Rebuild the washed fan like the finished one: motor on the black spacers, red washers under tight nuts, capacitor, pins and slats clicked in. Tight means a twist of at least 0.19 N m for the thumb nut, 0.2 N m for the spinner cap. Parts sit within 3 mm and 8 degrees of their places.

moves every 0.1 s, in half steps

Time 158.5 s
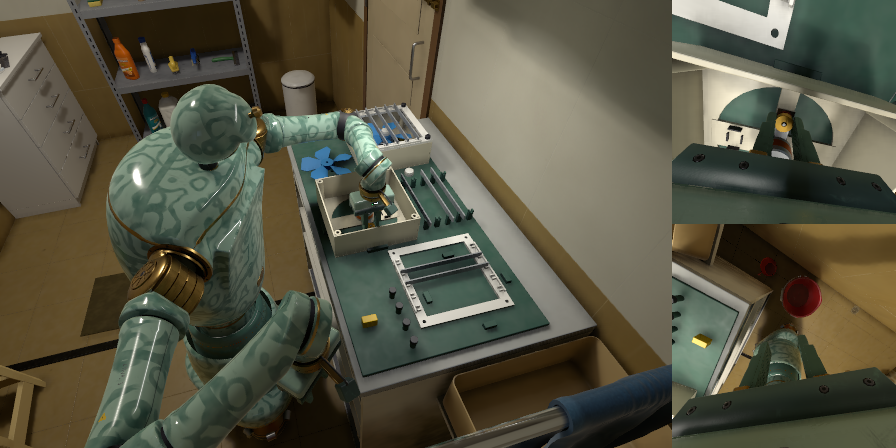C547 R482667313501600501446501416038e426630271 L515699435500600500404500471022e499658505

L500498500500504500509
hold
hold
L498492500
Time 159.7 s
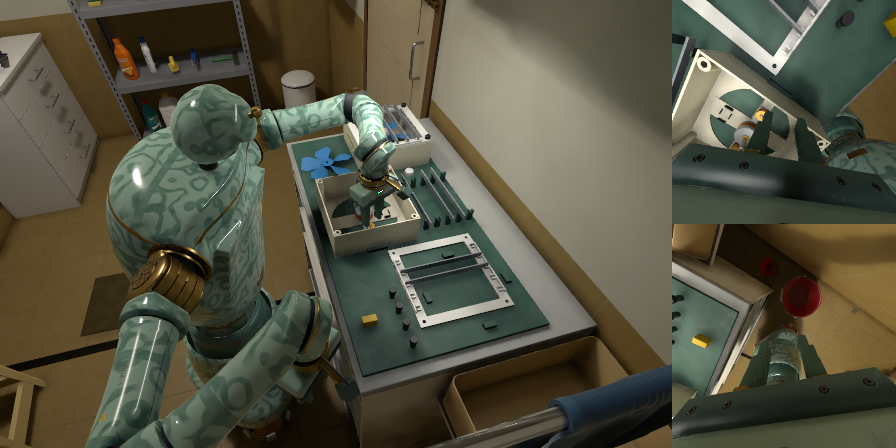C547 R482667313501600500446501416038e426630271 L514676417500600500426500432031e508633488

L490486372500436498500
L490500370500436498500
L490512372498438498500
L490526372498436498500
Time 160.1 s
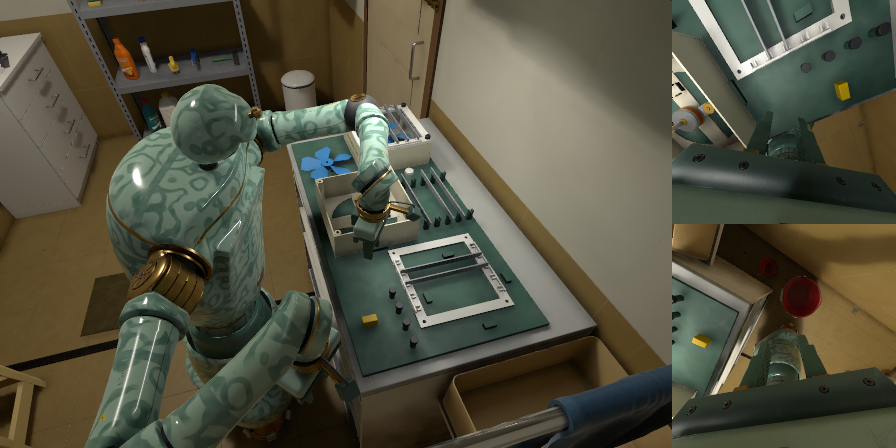C547 R482667313501600500446501416038e426630271 L512675390500600501464500407031e509625462

L491538376498436498500
L492550386498440498500
L494562406498444498500
L495564436498456498500
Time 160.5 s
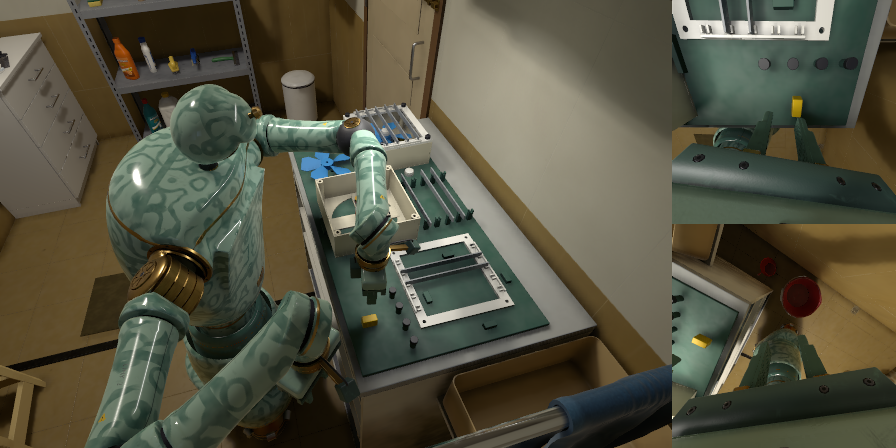C547 R482667313501600500446501416038e426630271 L510685367500600501508501400031e504628438

L497552470498474498500
L499534492498488498500
L500514500
L500504500
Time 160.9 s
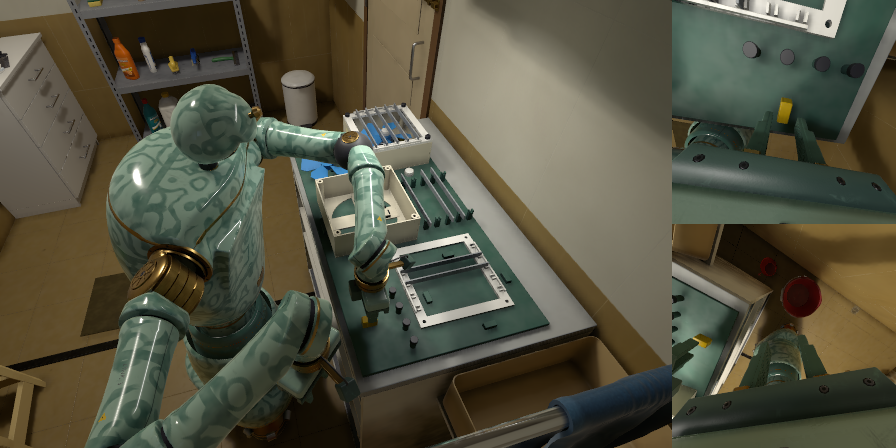C547 R482667313501600500446501416038e426630271 L510693363500600500520500402031e503632434

hold
hold
L498518500498500500500
L498536500
L498544500500498500500
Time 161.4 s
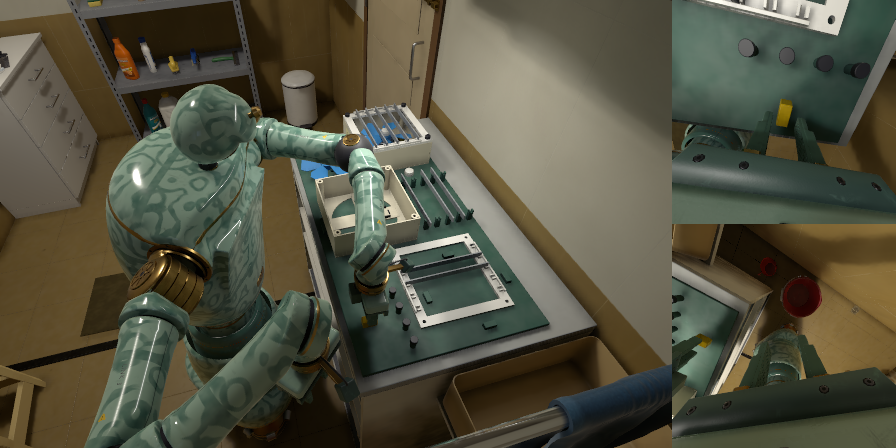C547 R482667313501600501446501416038e426630271 L510697363500600499520499402031e503635435

L498540498
L498524498
hold
L500498500498500500500
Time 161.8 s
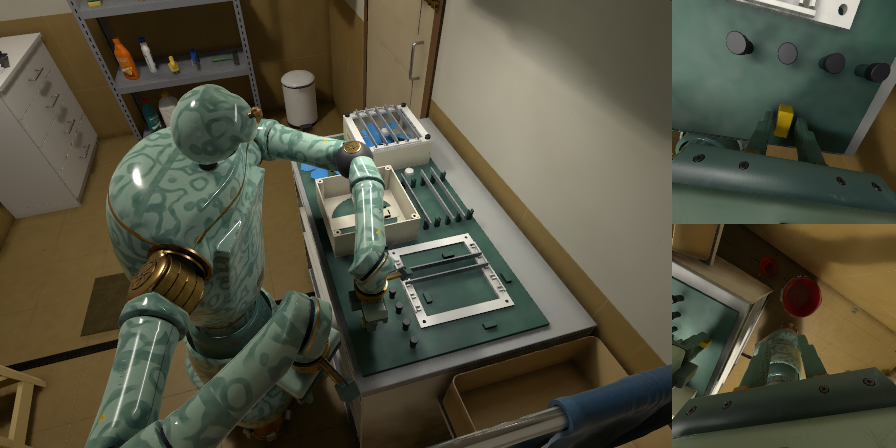C547 R482667313501600501446501416038e426630271 L510702362500600500521500402031e503638434

L500498500498500500469
hold
hold
hold
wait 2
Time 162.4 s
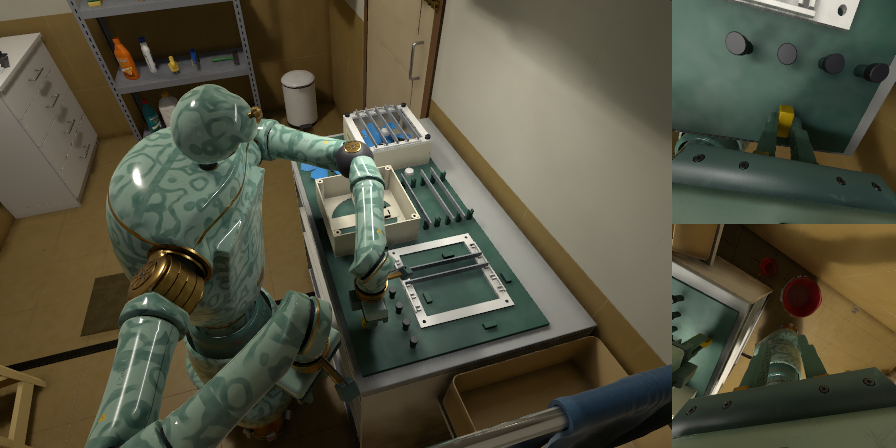C547 R482667313501600501446501416038e426630271 L510702362500600499521499402017e504638435

L498482502
L499462504500498500500
L503444516500486500500
L506434535498474502500
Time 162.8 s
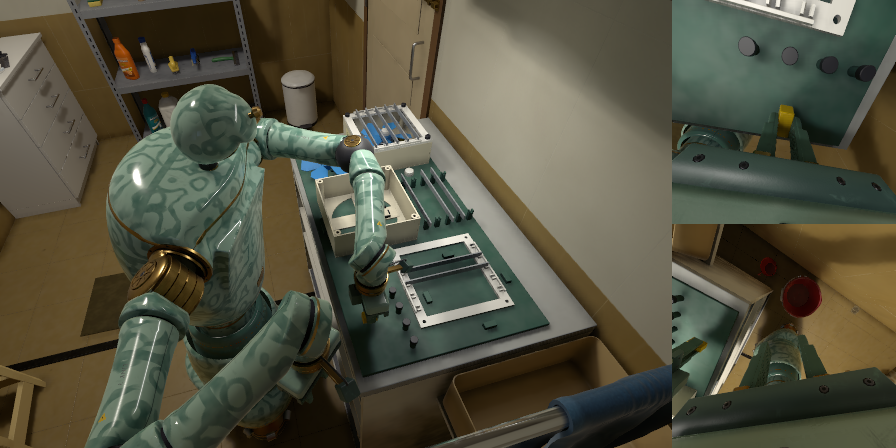C547 R482667313501600501446501416038e426630271 L510695364500600499525499403017e504634436

L512432571496458503500
L518438602496448503500
L524448624497442505500
L525458630497440505500
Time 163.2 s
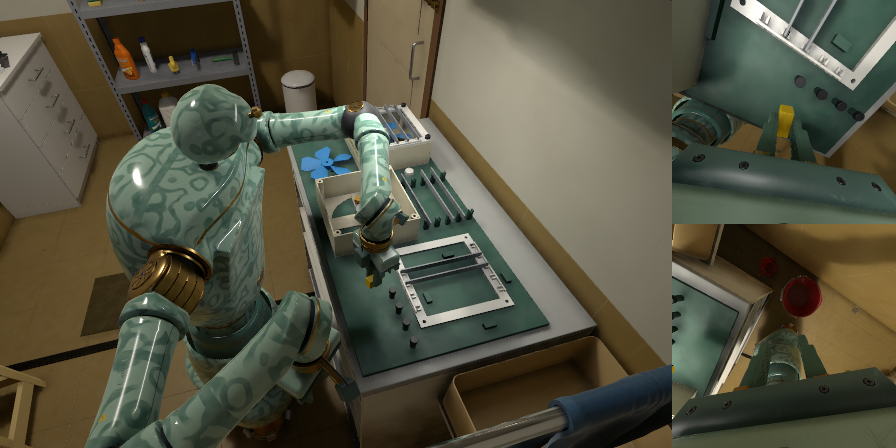C547 R482667313501600501446501416038e426630271 L514683382500600495556496417017e508622457

L523468634499440504500
L524476636499440504500
L524486638497440505500e470476631
L524492636497440505500
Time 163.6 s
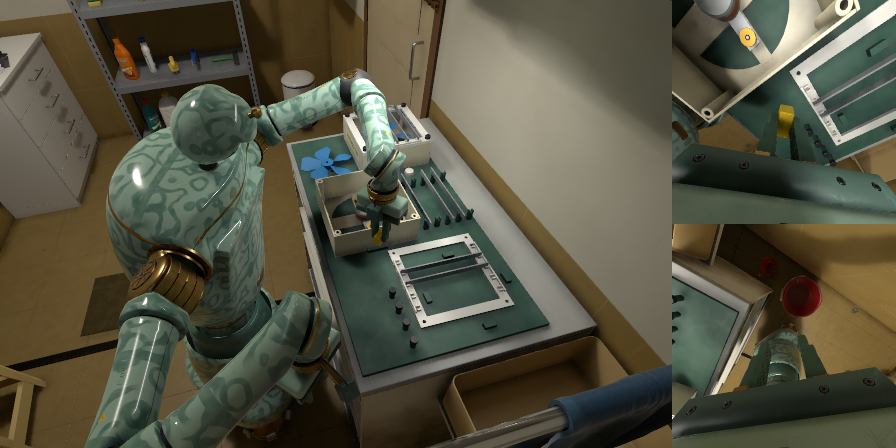C547 R482667313501600501446501416038e426630271 L519677410500600492586496449017e504616485

L524500636497442505500
L524510636497442505500
L523526632496440503500
L524542624498442502500
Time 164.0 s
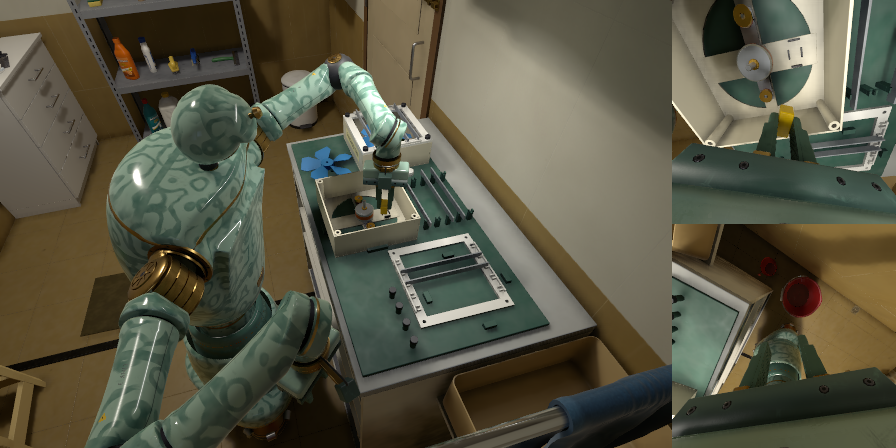C547 R482667313501600501446501416038e426630271 L525680438501599488599497489017e494619510

L517560599499448504500
L512572569498456502500
L507566539500468502500
L501546516500482500500
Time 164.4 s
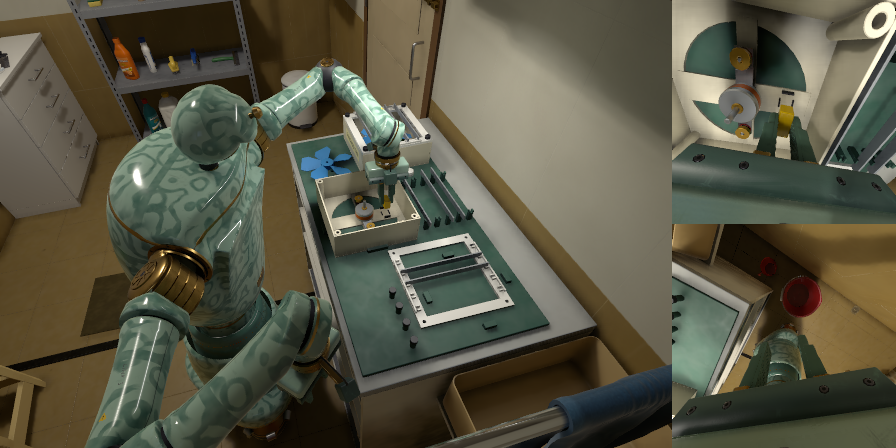C547 R482667313501600501446501416038e426630271 L528693453503599487598500521017e488627521

L499524504500492500500
hold
hold
L500498500
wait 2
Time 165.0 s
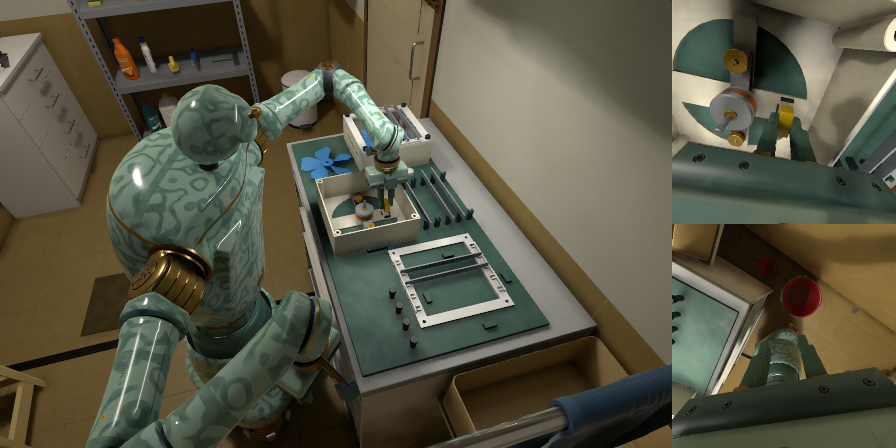C547 R482667313501600501446501416038e426630271 L528696454503599487597500524017e488628521

L500504498
L500508498
L500510498
L498508500
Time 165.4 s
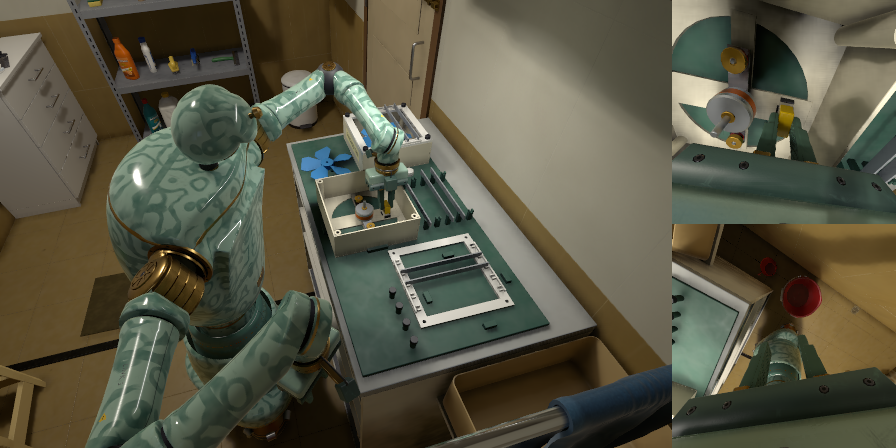C547 R482667313501600501446501416038e426630271 L528698454503599488597500524017e489629521

L498504502
L499502504
L498500502508498501500
L498500500515500504500
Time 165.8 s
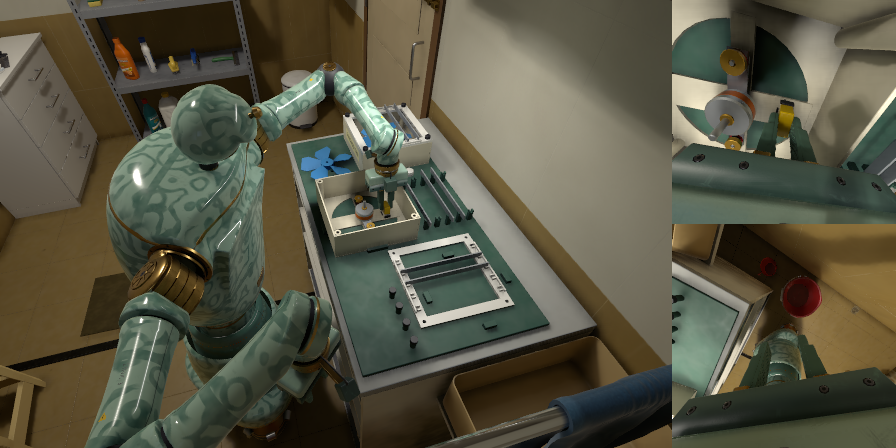C547 R482667313501600500446501416038e426630271 L528698454503600491597500525017e489629520

L500502498517500503500e523476468
L500502498515500504500
hold
L500500500
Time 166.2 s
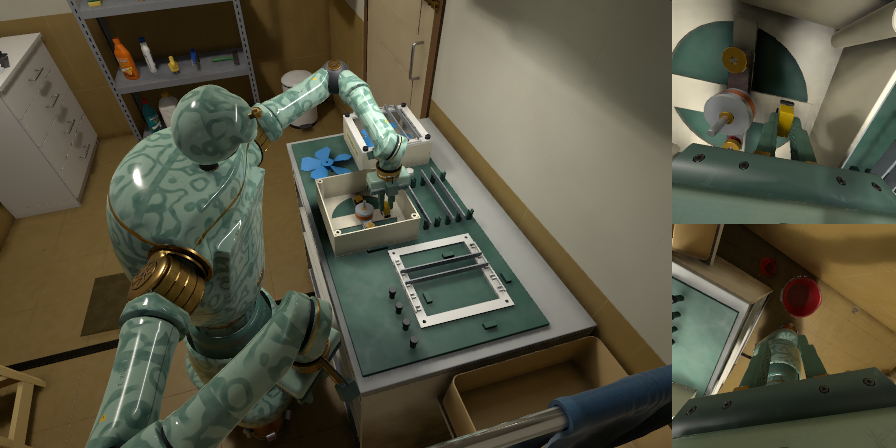C547 R482667313501600501446501416038e426630271 L528699454501600499597500525017e493625515

hold
hold
L500508500
L500518500
L498524500
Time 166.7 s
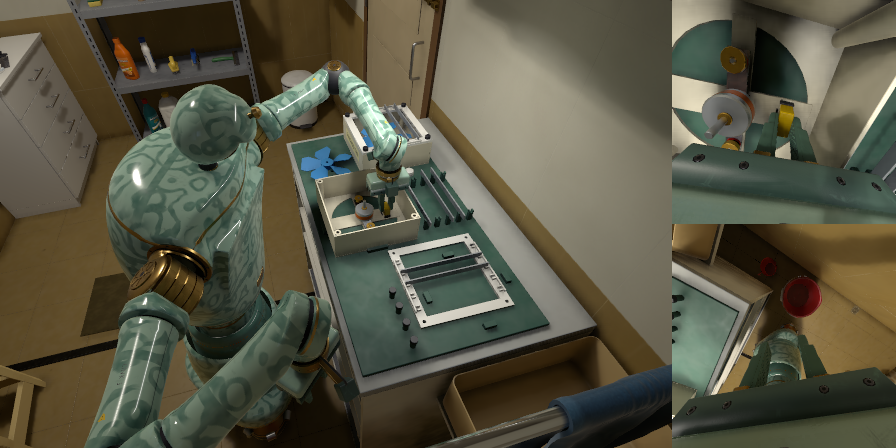C547 R482667313501600501446501416038e426630271 L528700454501600499597499525017e493626515

L498528500
L498528500
hold
hold
hold
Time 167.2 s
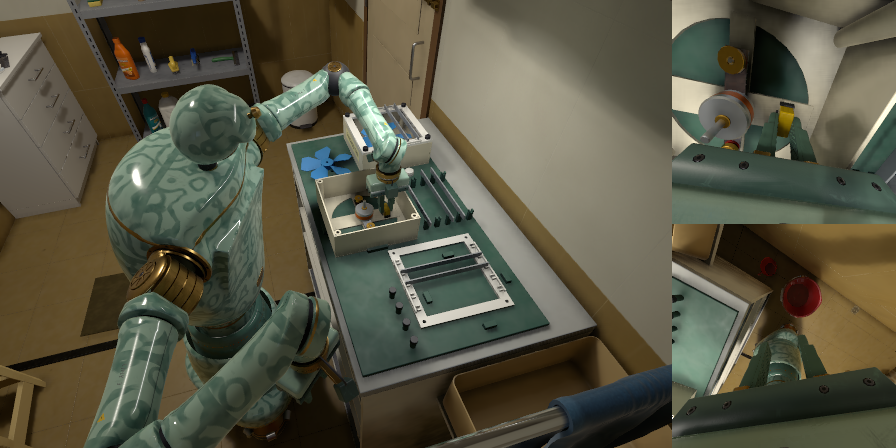C547 R482667313501600501446501416038e426630271 L528701454501600499597499525017e493626515

L498514500
L500508500
L500502500
L500498500
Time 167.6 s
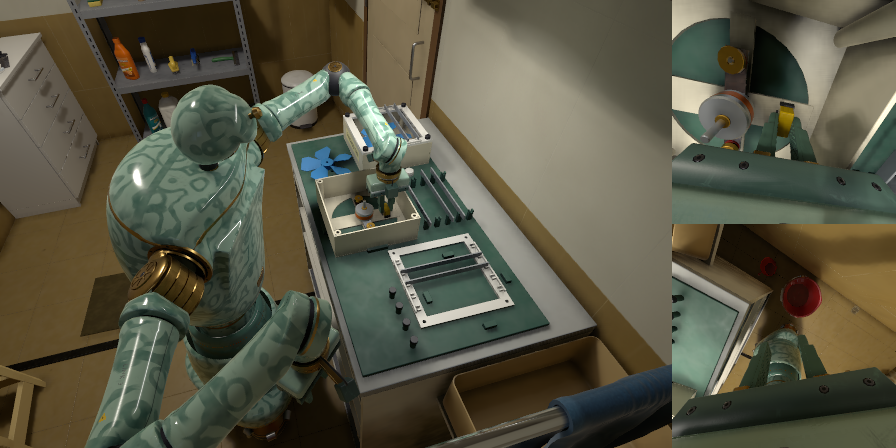C547 R482667313501600501446501416038e426630271 L528701454501600499597499525017e493626515

hold
hold
L500496500500500500511
hold
hold
